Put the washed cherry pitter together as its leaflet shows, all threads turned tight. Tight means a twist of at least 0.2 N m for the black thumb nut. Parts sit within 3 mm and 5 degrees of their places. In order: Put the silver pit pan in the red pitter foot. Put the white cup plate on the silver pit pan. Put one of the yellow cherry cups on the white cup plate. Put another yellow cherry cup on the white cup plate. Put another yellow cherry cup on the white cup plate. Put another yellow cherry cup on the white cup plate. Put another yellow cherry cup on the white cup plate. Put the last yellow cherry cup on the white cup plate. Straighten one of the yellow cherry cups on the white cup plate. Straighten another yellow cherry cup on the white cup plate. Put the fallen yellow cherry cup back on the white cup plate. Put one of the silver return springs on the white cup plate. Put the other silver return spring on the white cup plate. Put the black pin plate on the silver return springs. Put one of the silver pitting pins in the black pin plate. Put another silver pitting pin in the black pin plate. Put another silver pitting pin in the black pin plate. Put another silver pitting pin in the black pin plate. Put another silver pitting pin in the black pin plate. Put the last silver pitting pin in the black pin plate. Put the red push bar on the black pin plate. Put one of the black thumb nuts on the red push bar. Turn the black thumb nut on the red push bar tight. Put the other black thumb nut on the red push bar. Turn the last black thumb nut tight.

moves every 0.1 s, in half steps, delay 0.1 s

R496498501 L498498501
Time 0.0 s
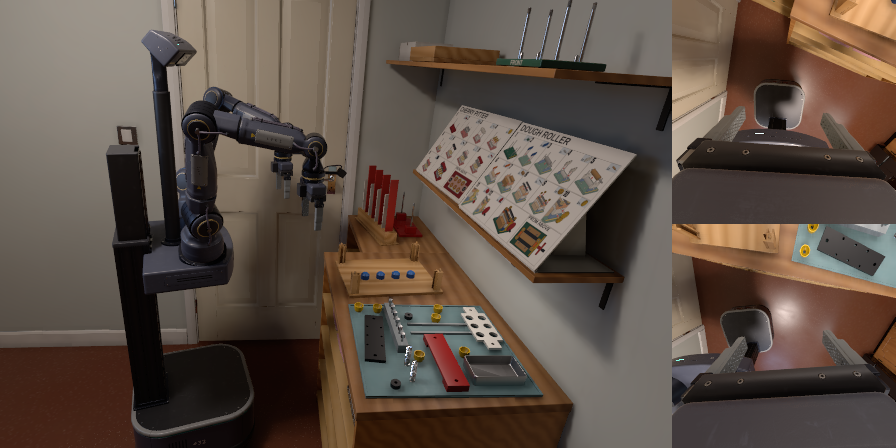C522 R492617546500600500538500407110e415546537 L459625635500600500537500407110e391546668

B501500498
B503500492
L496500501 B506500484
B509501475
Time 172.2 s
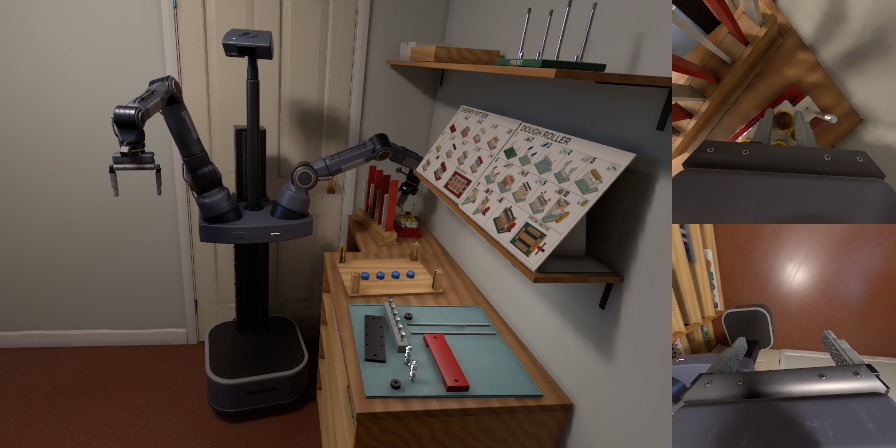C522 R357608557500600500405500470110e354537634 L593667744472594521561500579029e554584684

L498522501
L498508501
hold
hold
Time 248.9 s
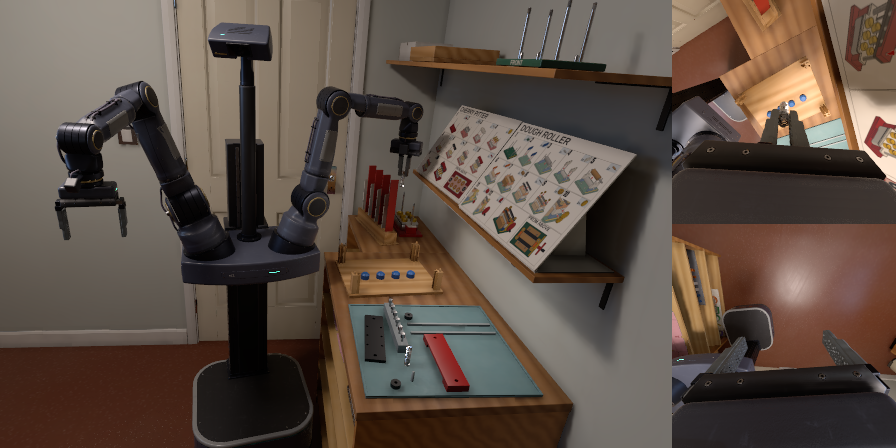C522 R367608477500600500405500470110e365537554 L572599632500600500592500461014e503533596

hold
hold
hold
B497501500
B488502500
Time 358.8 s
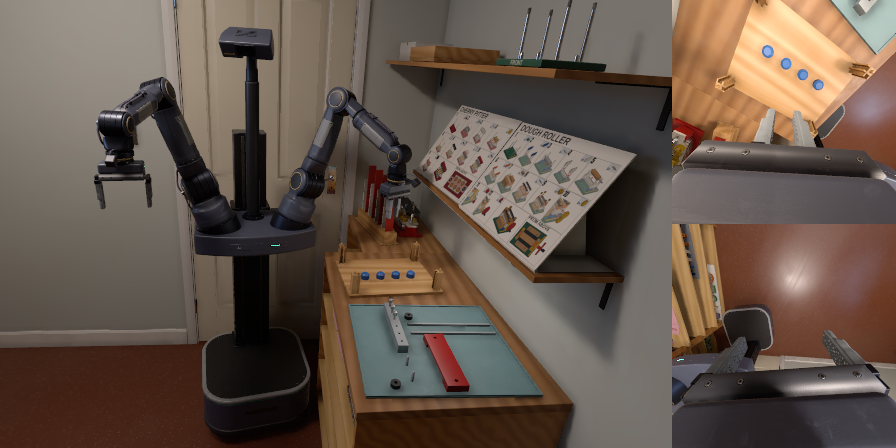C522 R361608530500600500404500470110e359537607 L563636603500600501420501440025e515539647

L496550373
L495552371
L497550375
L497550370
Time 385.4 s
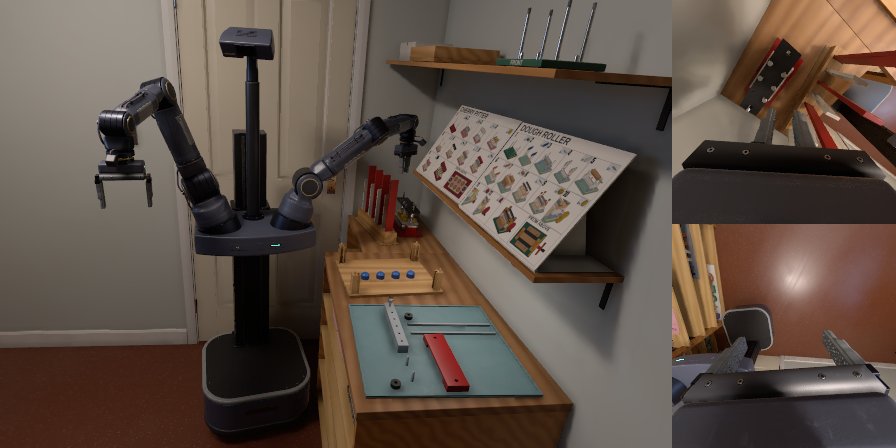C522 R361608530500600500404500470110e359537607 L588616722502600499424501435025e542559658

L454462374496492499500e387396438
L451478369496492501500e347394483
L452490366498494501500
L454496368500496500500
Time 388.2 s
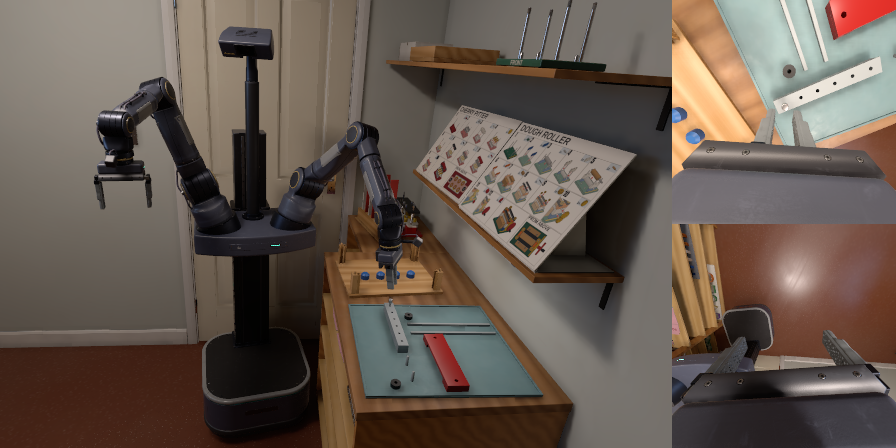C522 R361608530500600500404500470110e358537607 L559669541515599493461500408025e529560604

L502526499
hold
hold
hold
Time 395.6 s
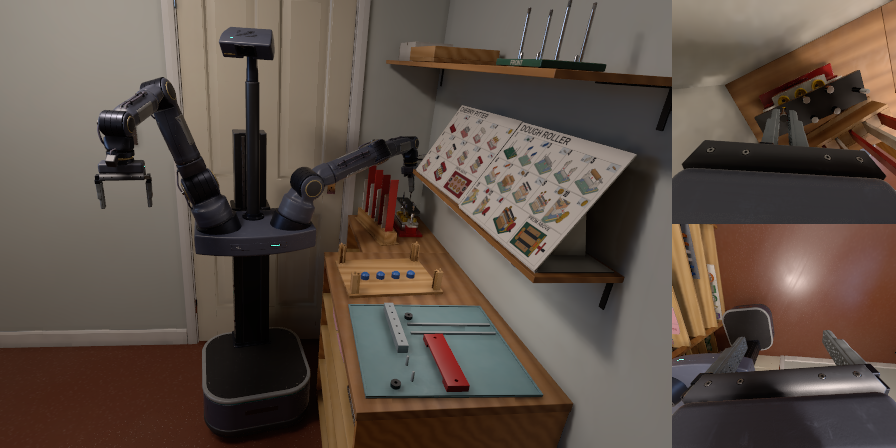C522 R361608530500600500404500470110e359537607 L606647745516599494461500408012e552588684

L497504497
L497506499
L497508499
L498508501
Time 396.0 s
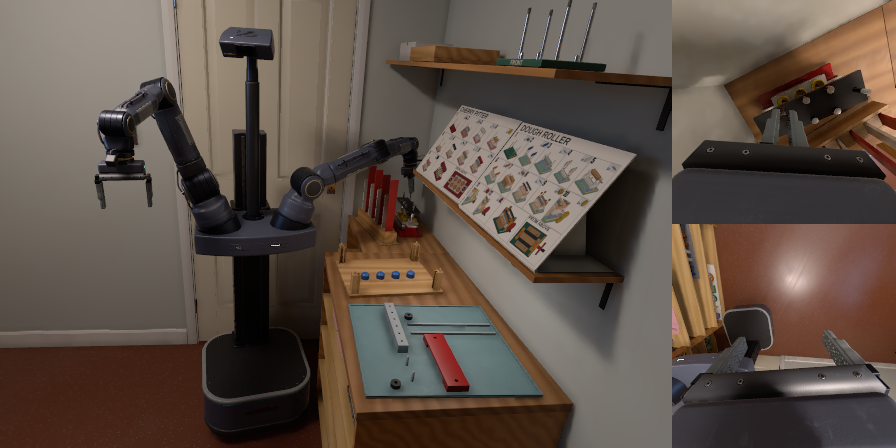C522 R361608530500600500404500470110e359537607 L606648745516599494461500408012e553589683

hold
hold
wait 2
L497498499
L497498497
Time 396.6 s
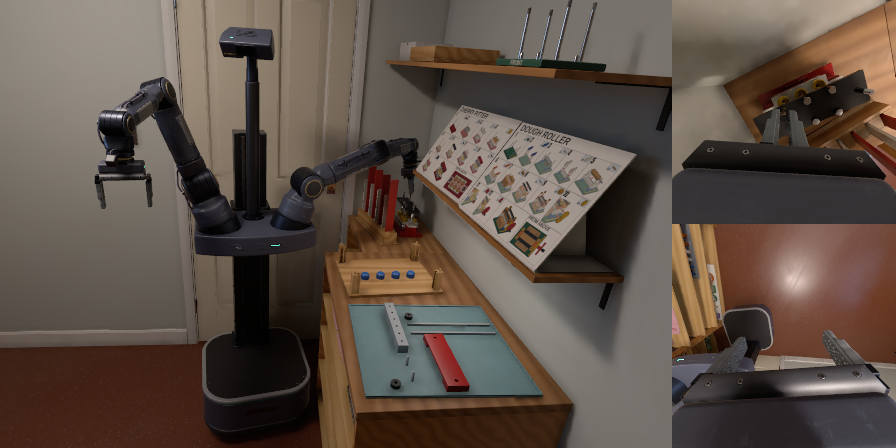C522 R361608530500600500404500470110e359537607 L606649745516599494461500408012e553589683

hold
hold
hold
L498504501500502500509
L498510501
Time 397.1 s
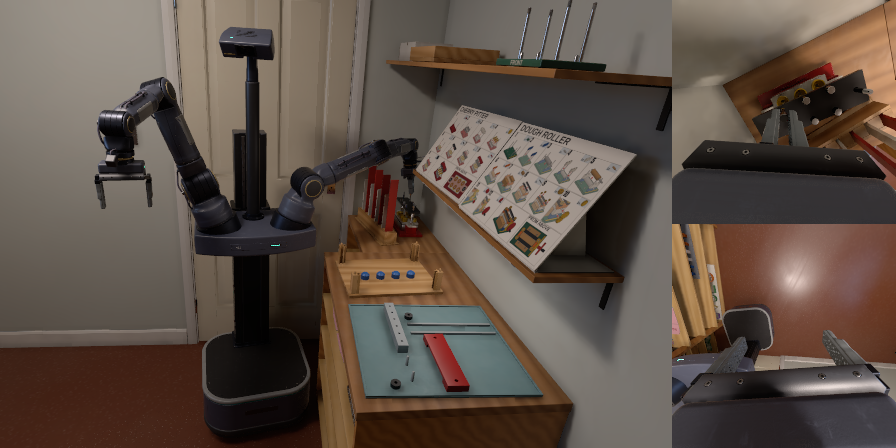C522 R361608530500600500404500470110e359537607 L606649744516599494461500408012e553589683

L498518501
L497524499
L497528499
L497528499500500500509
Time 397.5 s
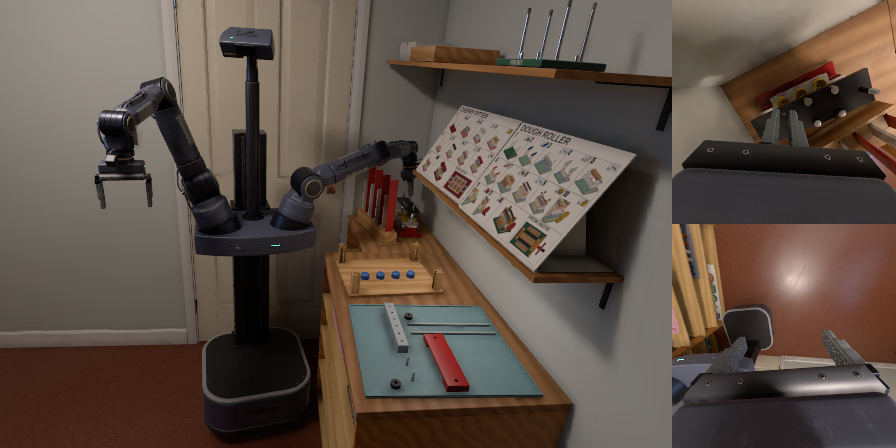C522 R361608530500600500404500470110e359537607 L606654744516599494460500408012e554590683

L500522500
L500514500500500500509
hold
hold
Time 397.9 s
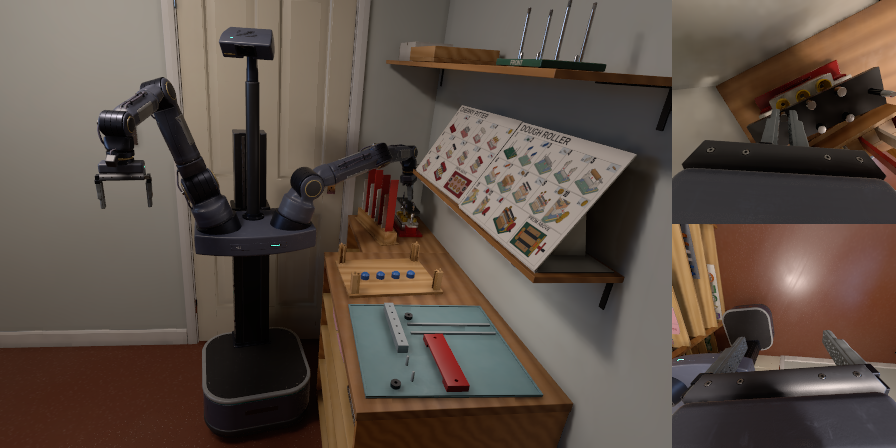C522 R361608530500600500404500470110e359537607 L606658744516599493460500408012e554592683

L497498499
hold
L498498501500500500510
L498498501500500500509
L497496499
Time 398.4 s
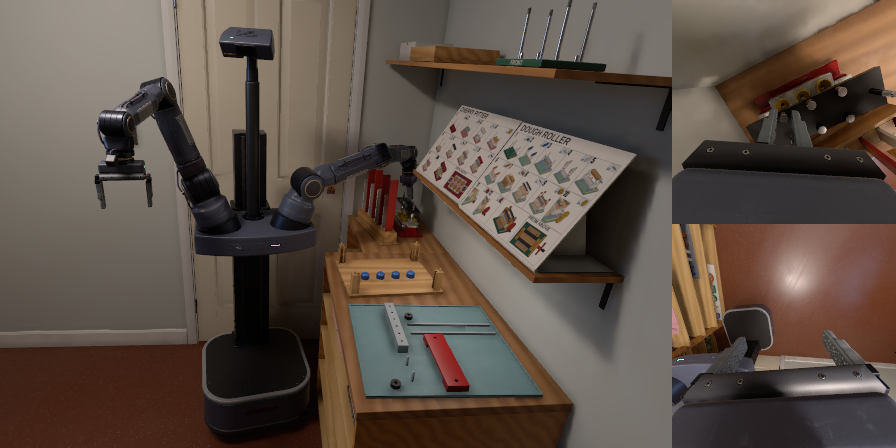C522 R361608530500600500404500470110e359537607 L606658744516599493460500408022e554592683

L497480499
L497456499
L497418499
L496388495500500500540
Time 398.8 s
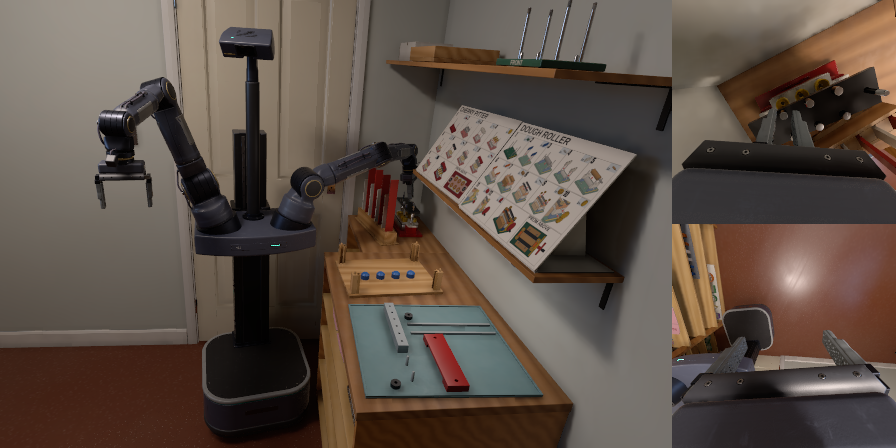C522 R361608530500600500404500470110e359537607 L606652744515599493460500408021e553588683

L491372478500502500540
L481378456500504500540e489434459
L473390425500508500540
L464408404501512502540
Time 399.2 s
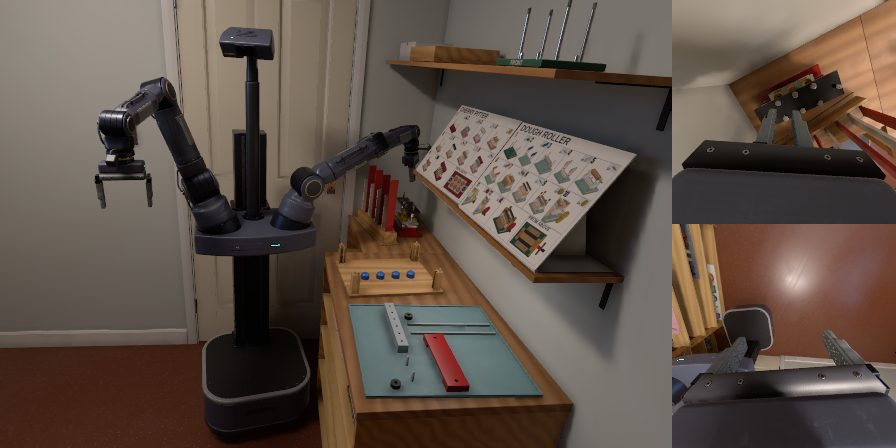C522 R361608530500600500404500470110e359537607 L603627738516599494459501409028e549574675

L455428389501514502535
L449446382501514504500
L440464376501516504500
L436478376501518504500e374392443
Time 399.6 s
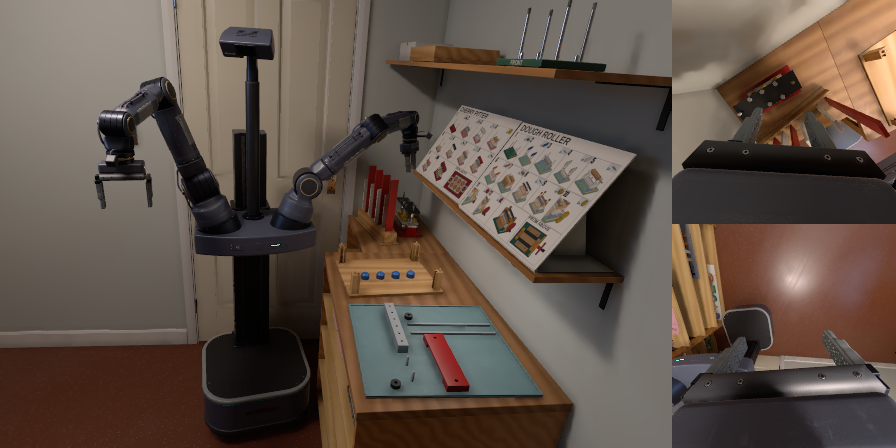C522 R361608530500600500404500470110e359537607 L596614718514599493451501413061e542558658

L432488375501520504500e339396492
L433492375501520504500e326416540
L437498373501520504500e340450572
L441500372501518504500
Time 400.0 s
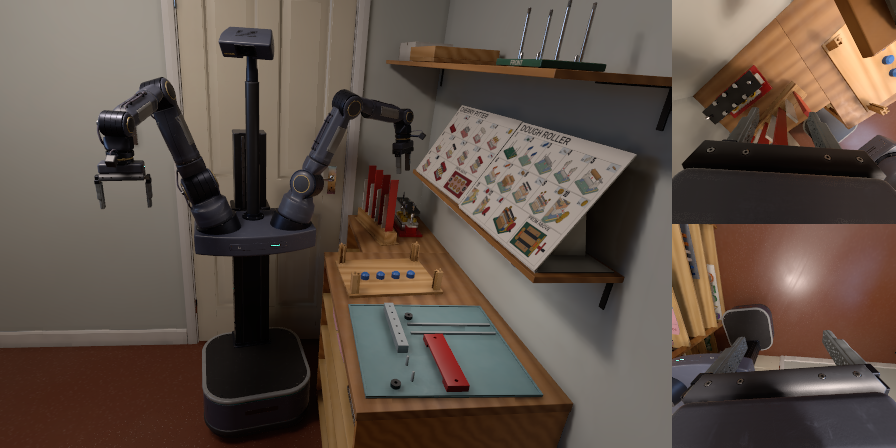C522 R361608530500600500404500470110e359537607 L580611688511599492439501421070e503535659

L448506368501518504500
L461512368501518504500
L470520365501518504500
L479528366501518502500
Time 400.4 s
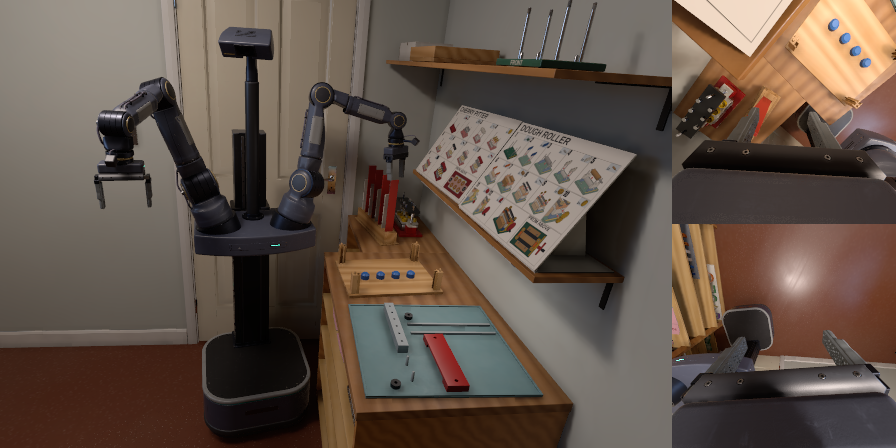C522 R361608530500600500404500470110e359537607 L570613660508599493429501430070e490535668

L490536367501522502500
L500542367503524503500
L509550368503524503500
L518554374501522502500
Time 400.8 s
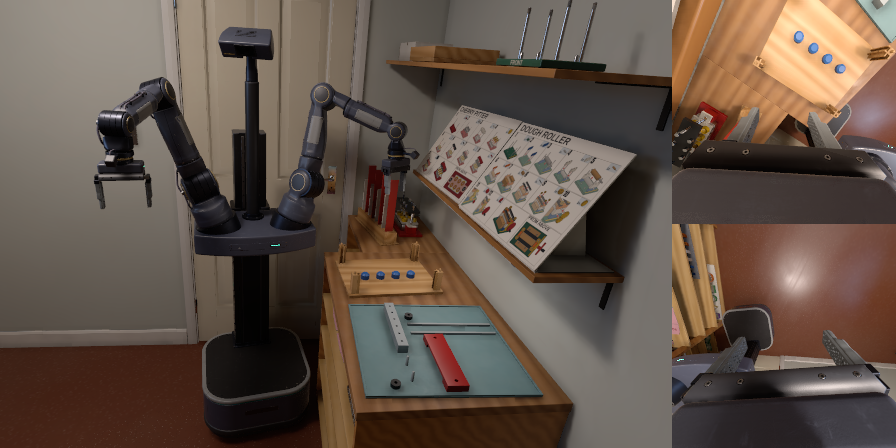C522 R361608530500600500404500470110e359537607 L568619636506600494420501440070e496535665

L523556377500520500500
L523556379501520502500
L524558376503520501500
L524558376502518499500
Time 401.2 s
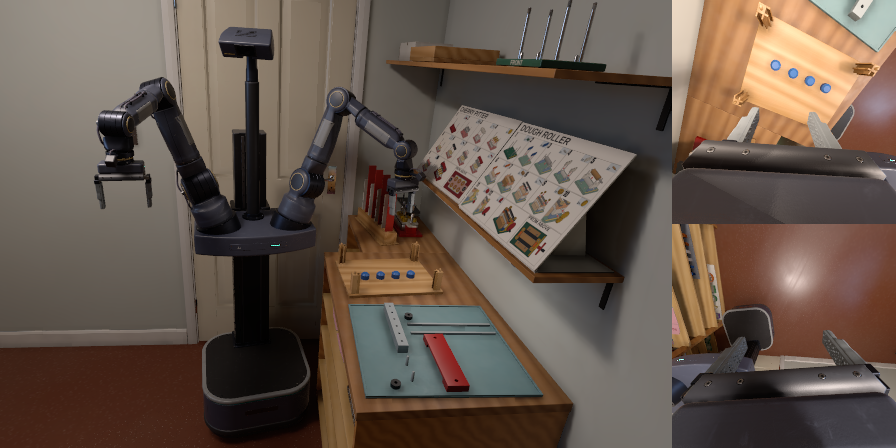C522 R361608530500600500404500470110e359537607 L572631609503600495412501453070e513538652

L526558376502520499500
L526556380501520502500
L524556381501520502500
L524558376502520499500
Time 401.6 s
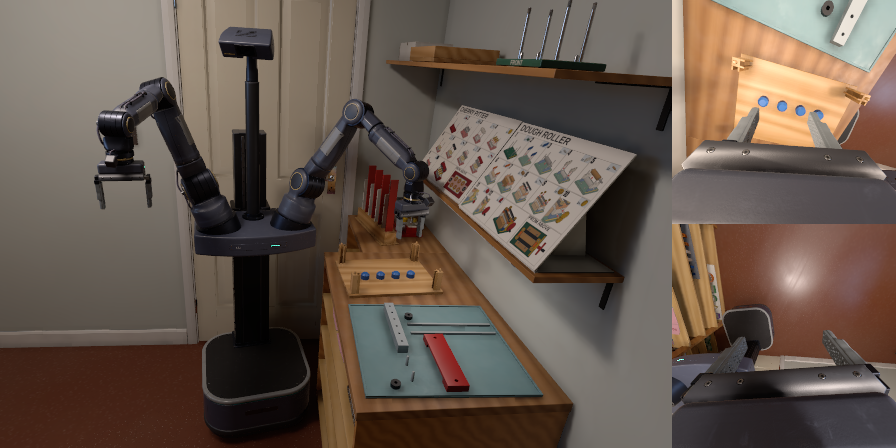C522 R361608530500600500404500470110e358537607 L578645579501600497405500468070e530550627

L525554378502518499500
L525556378502520499500
L523558391502520499500
L520560407502520499500
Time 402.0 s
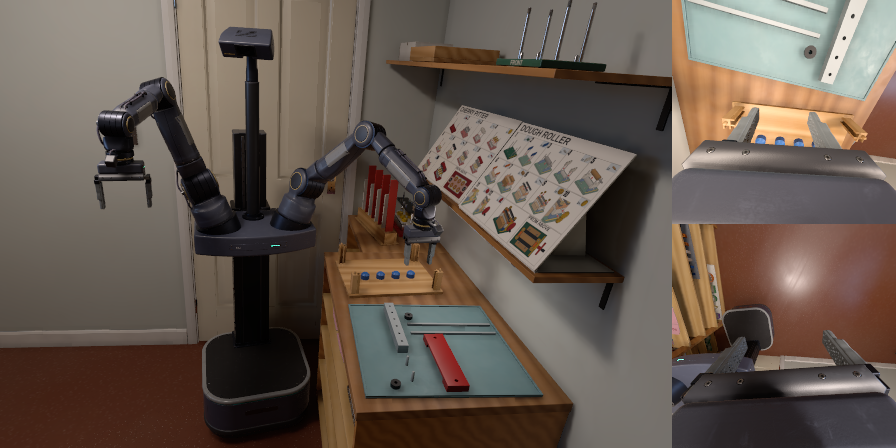C522 R361608530500600500404500470110e358537607 L582656556500600499402500480070e537563612

L515568432500512500500
L511574456
L508566479
L504548492
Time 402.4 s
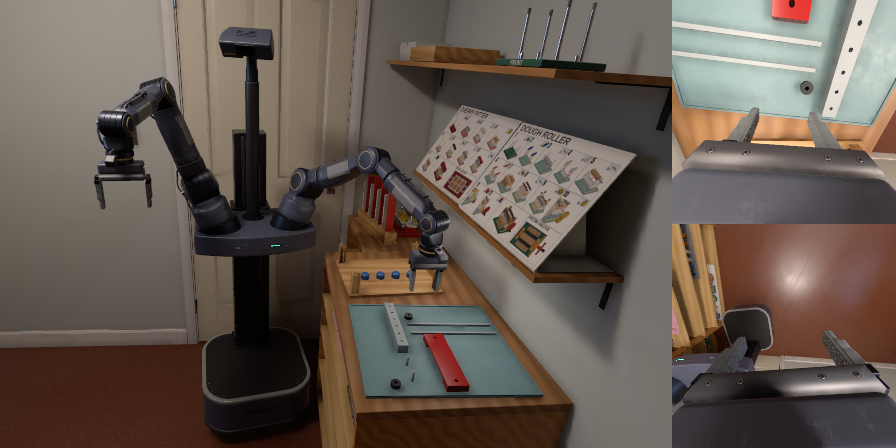C522 R361608530500600500404500470110e358537607 L585672540500600500401500489070e541583597

L503526501
hold
hold
hold
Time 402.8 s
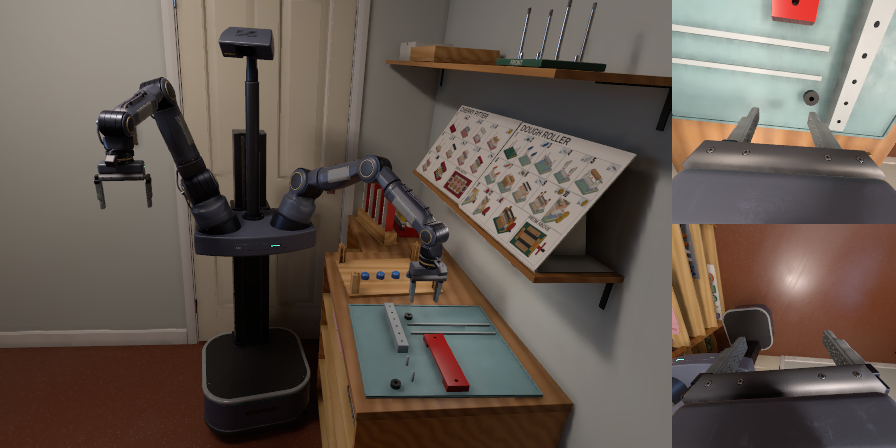C522 R361608530500600500404500470110e358537607 L585677539500600500401500489070e542585596

hold
hold
hold
L499498504
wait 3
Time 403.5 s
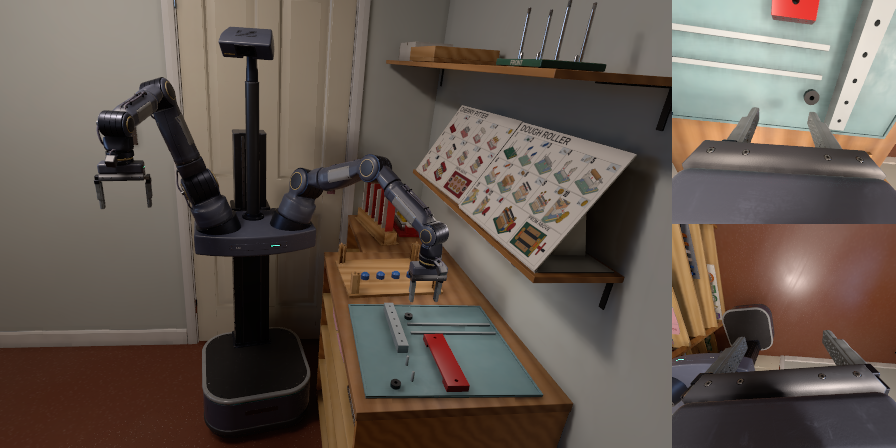C522 R361608530500600500404500470110e358537607 L585677540500600500401500489070e542585596

B501500500
B507499500
B519496500
B533493500
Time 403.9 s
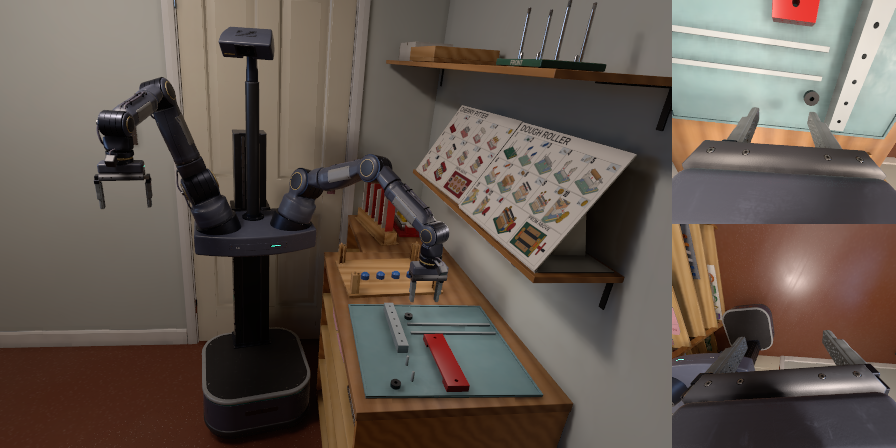C522 R361608529500600500404500470110e359537606 L586677538500600499401500489070e542585595

B545491500
L499500496 B554489500
B559488500
B562487500
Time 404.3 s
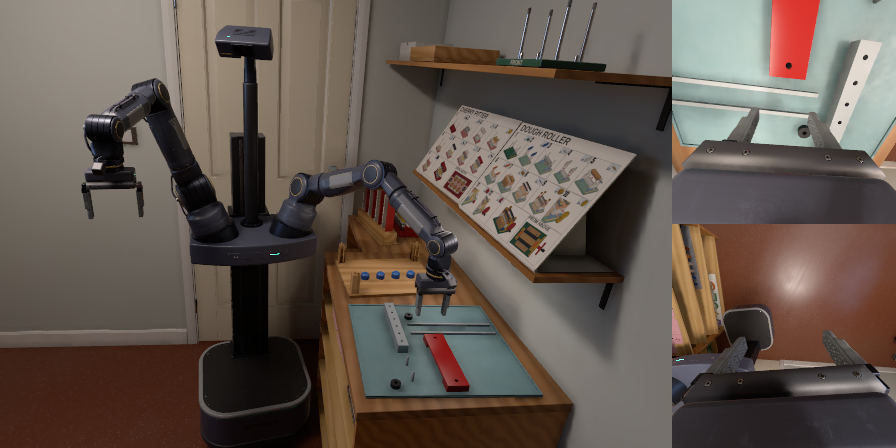C522 R363608508500600500404500470110e360537589 L588677518500600500401500489070e544585577

B560488500
B557488500
B548490500
B538492500
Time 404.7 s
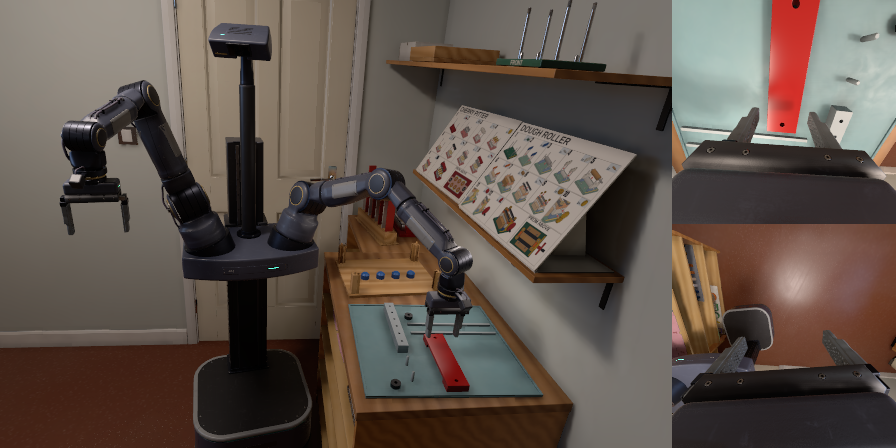C522 R366609480500600500404500470110e363537558 L590677490500600500401500489070e547585547

B524495500
B512498500
hold
hold
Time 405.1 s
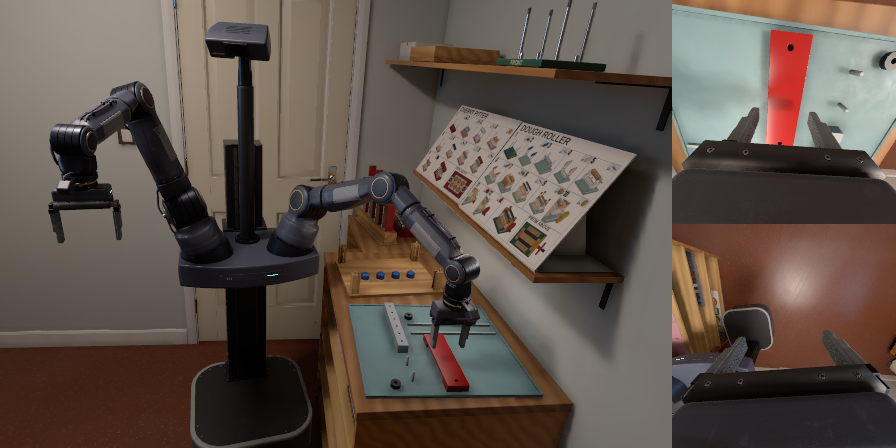C522 R366609473500600500404500470110e364537552 L591677483500600500401500489070e547584540

hold
hold
hold
hold
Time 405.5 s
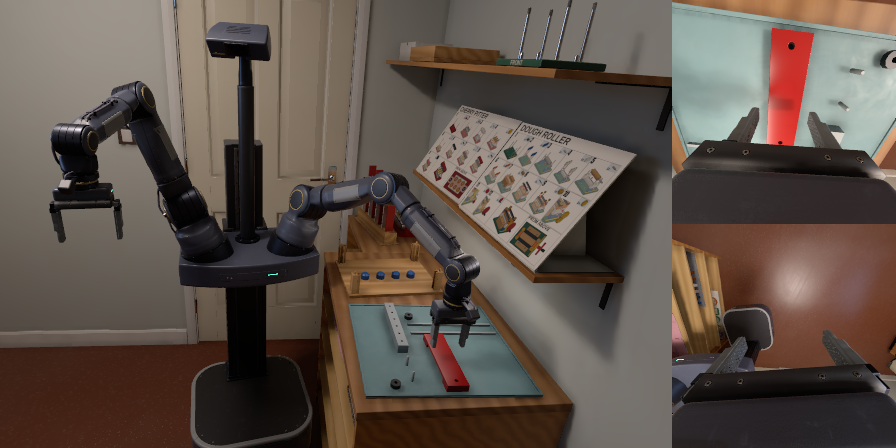C522 R366608474500600500404500470110e364537551 L591677483500600500401500489070e547585540

hold
L498506501
L499514498
L499518498
L499514498
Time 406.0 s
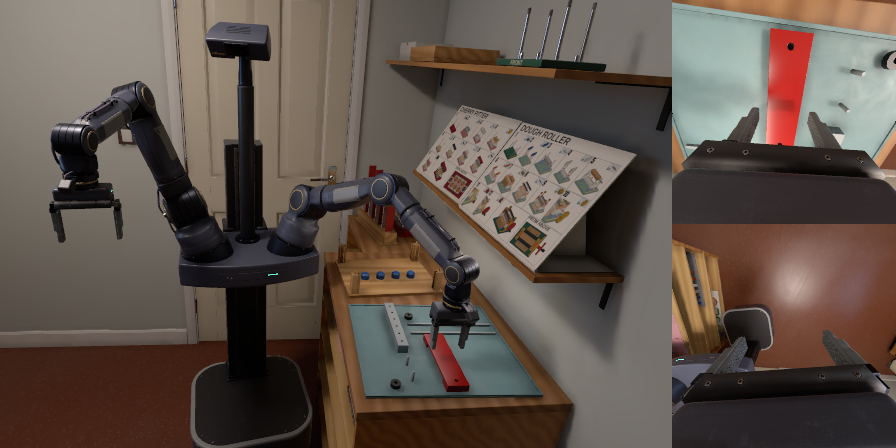C522 R366608474500600500404500470110e364537551 L591679483500600500401500489070e548587539

L497508499
hold
hold
hold
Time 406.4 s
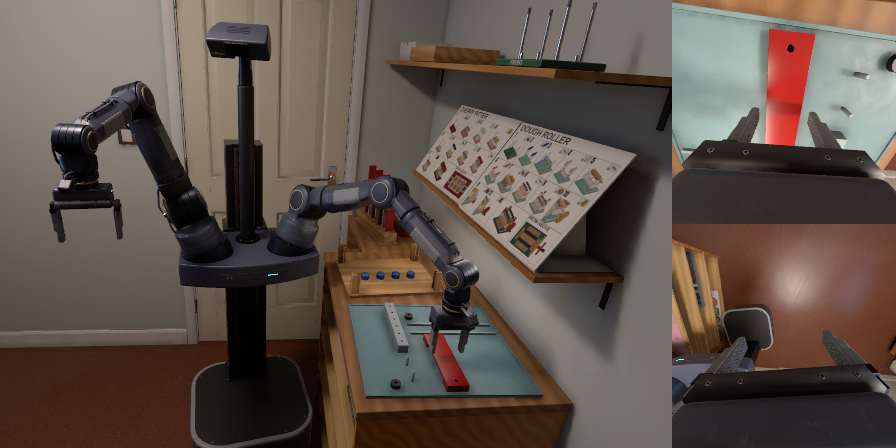C522 R366608474500600500404500470110e364537551 L591681483500600500401500489070e548588539

L499516503500502500500
L499532503
L501540502
L501534502500500500479
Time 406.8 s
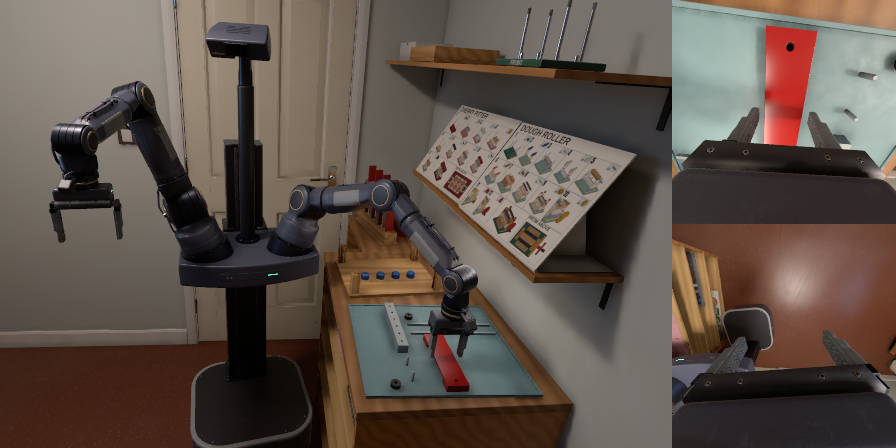C522 R366608474500600500404500470110e364537551 L591686483500600500400500490070e548591538

L499524503
L499510503
hold
hold
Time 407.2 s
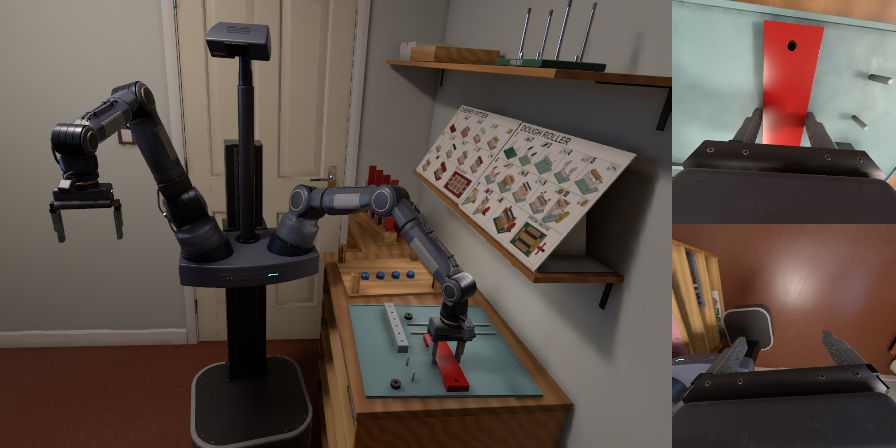C522 R366608474500600500404500470110e364537551 L591690483500600500401500490058e549593537

hold
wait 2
L499478503
L497456505
L495430516
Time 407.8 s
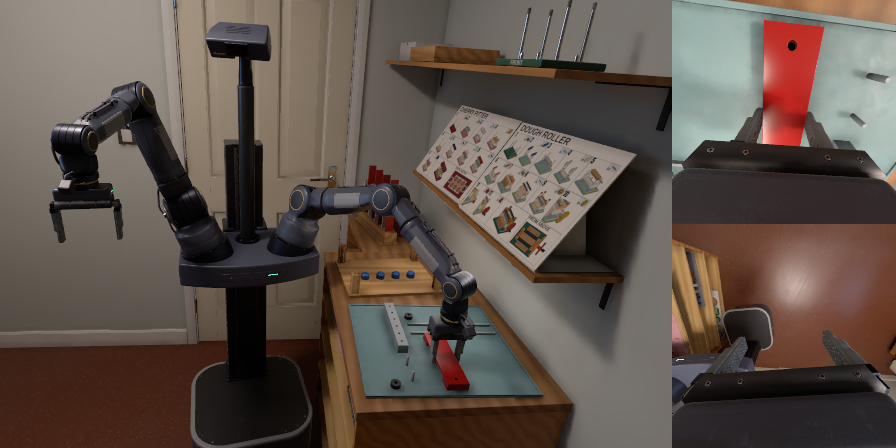C522 R367608474500600500404500470110e364537551 L591686483500600500400500490058e548590538

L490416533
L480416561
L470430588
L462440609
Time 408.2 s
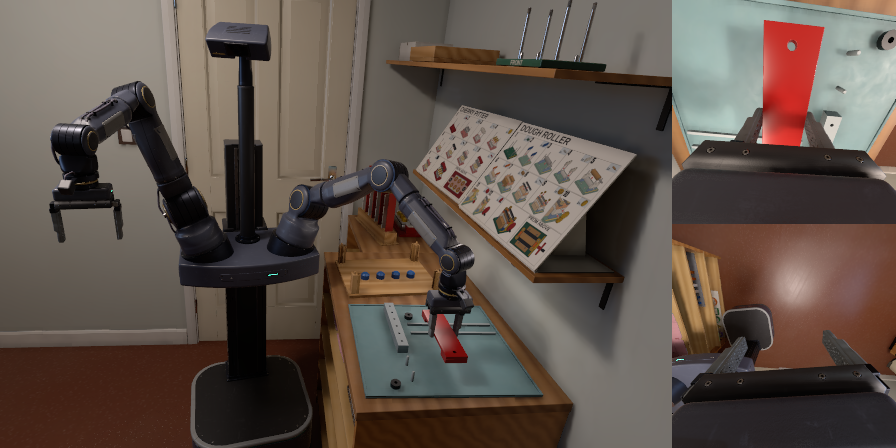C522 R366608474500600500404500470110e364537551 L587670495500600500400500490058e546572549

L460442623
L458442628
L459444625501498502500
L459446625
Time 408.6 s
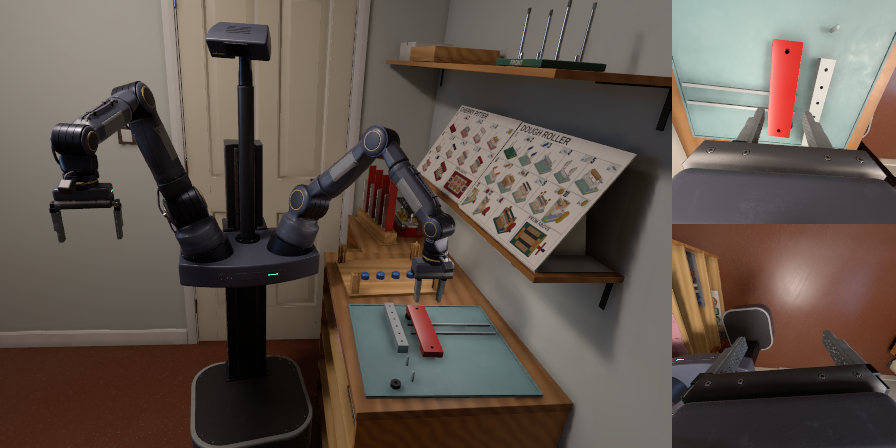C522 R366608474500600500404500470110e364537551 L579658520500600499401500490049e538553569

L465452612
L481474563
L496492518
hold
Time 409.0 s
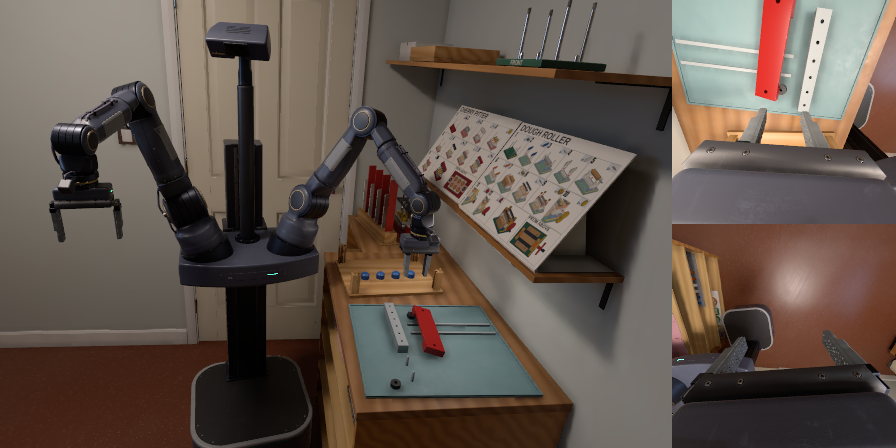C522 R366608474500600500404500470110e364537551 L574652535500600499401500489049e532545580

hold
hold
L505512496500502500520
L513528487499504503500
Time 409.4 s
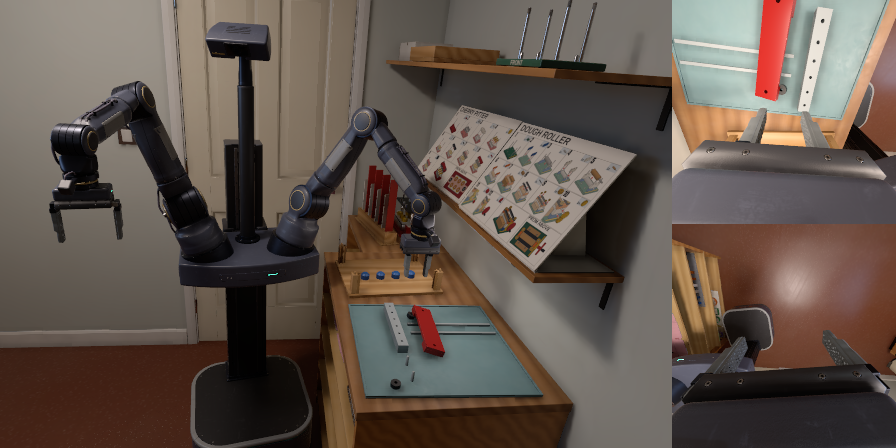C522 R366608474500600500404500470110e364537551 L575653534500600500401500490049e533546579

L527556472500506506500
L540576462499510509500
L543584458499512511500
L539584460499512511500
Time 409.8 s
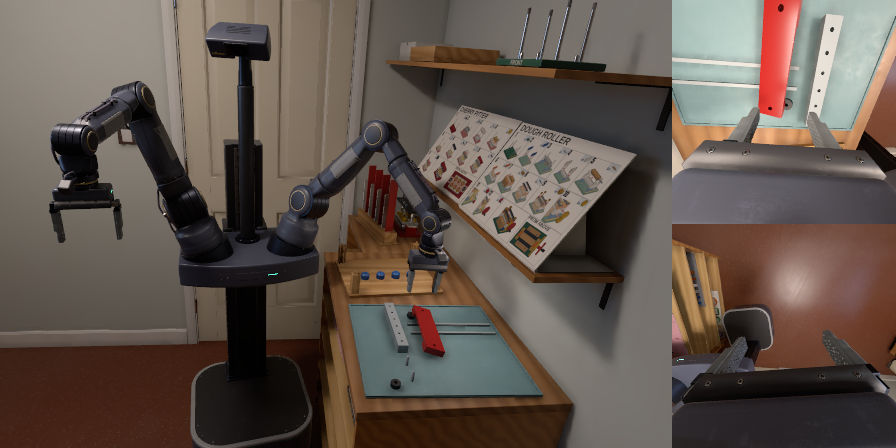C522 R366608474500600500404500470110e364537551 L582668527493600500400493496069e544558569

L526570470499508515500
L513556481499502521500
L505542490499500521500
L501530496498500520500
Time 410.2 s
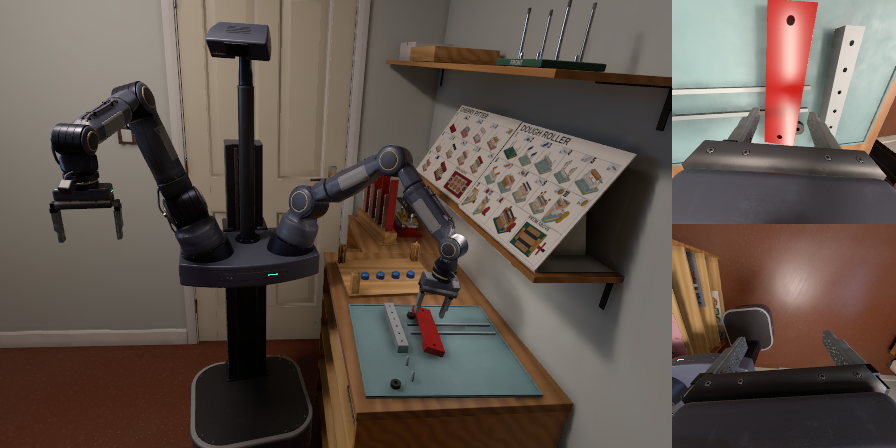C522 R367608474500600500404500470110e364537551 L586681522479598500402479500069e554573563

L499516498
L498504501499500504500
hold
hold
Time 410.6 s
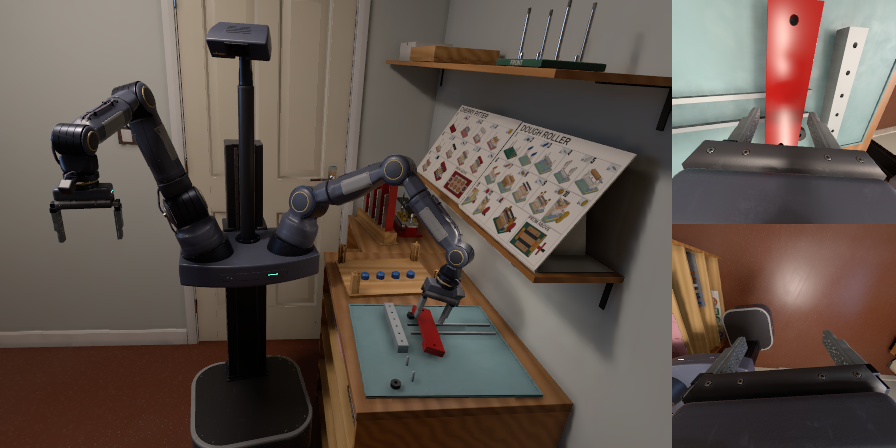C522 R366608474500600500404500470110e364537551 L586683521474597500403474500069e556576562

L496506501
L494514500501500502500
L494518500
L494516500500500500480
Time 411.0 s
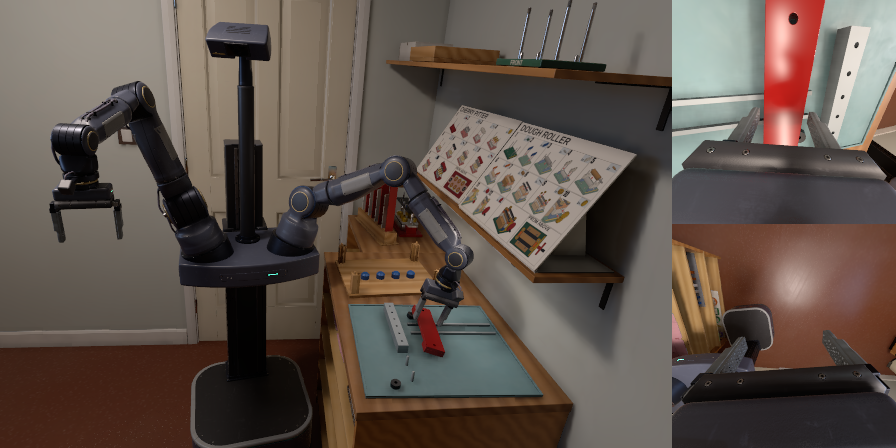C522 R366608474500600500404500470110e364537551 L586685521473596500404473500069e557577562

L494510502
L496504501
hold
hold
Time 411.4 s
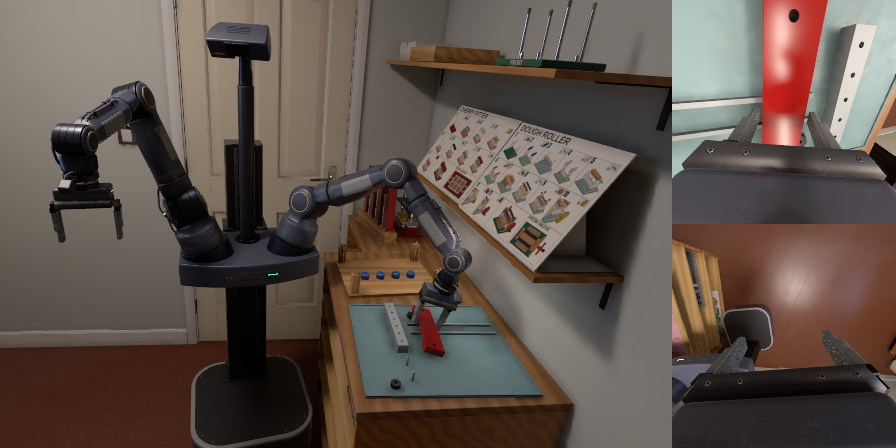C522 R366608474500600500404500470110e364537551 L585687521473596500404473500058e557579561

hold
hold
hold
L499488503
L497478503
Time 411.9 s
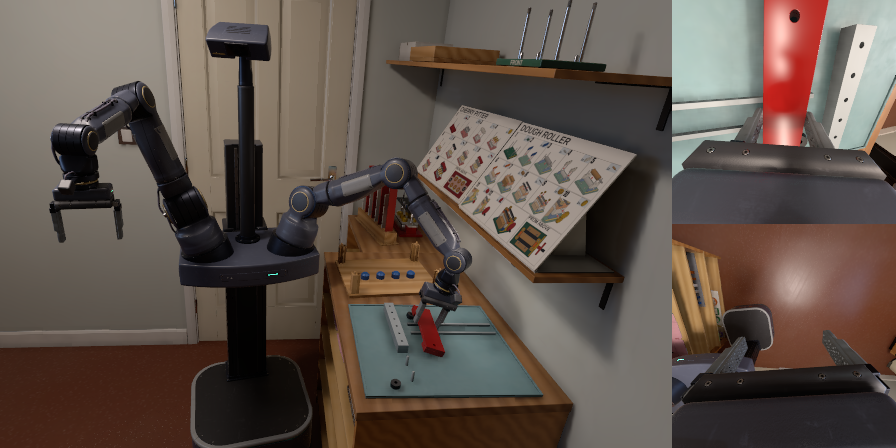C522 R366608474500600500404500470110e364537551 L585687521473596500404473500058e557578561

L496472501500500494500
L496474501499500485500
L494470502500500475500
L494466506501500470500
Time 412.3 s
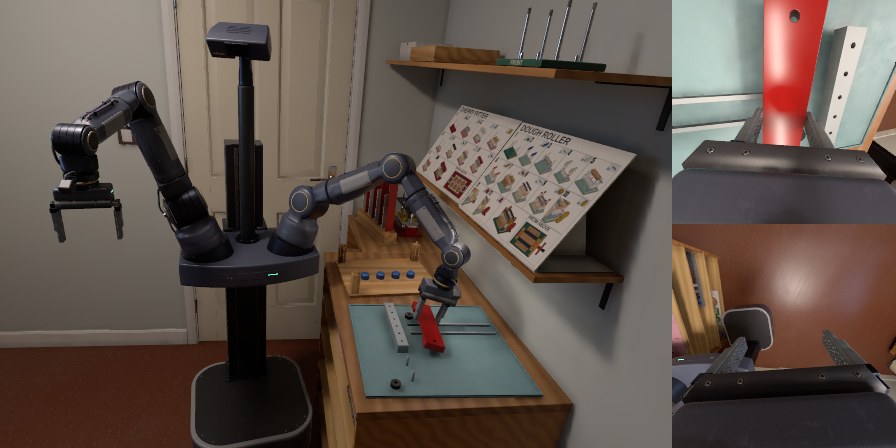C522 R367608474500600500404500470110e364537551 L585682521480598500402480500058e553571562

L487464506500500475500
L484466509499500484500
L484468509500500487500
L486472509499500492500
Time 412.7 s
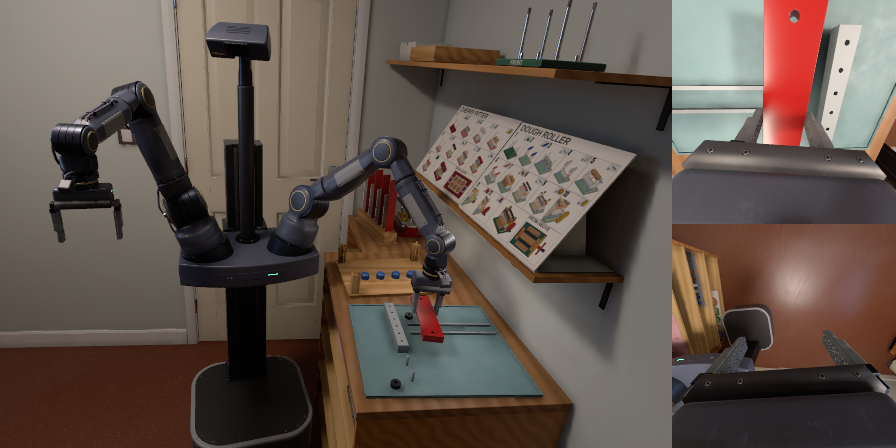C522 R366608474500600500404500470110e364537551 L582675523497600500400497500058e545561564

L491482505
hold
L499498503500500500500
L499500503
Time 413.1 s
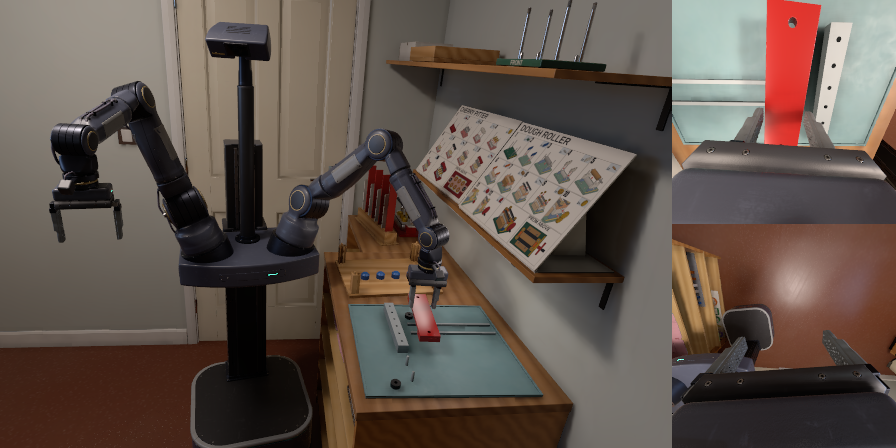C522 R366608474500600500404500470110e364537551 L581672523500600500400500500058e543559565

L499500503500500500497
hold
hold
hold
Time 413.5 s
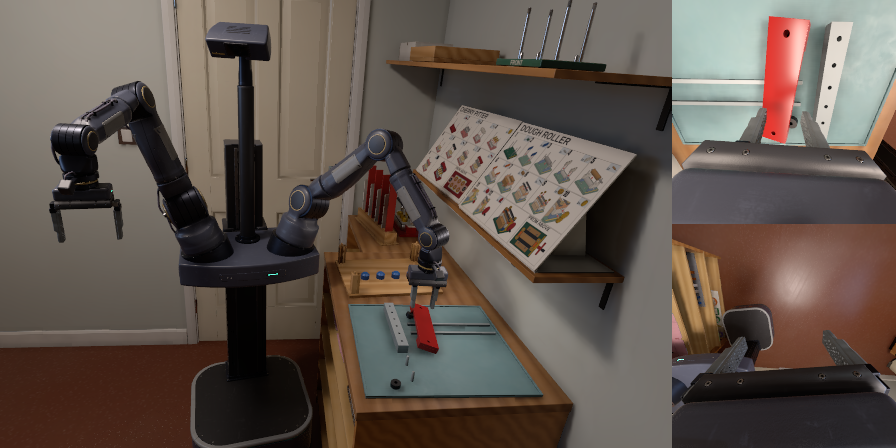C522 R366608474500600500404500470110e364537551 L581673524500600500400500500046e543559565

L504506499500502506521
L508516497500502513500
L513528494500504519500
L513532494499504523500
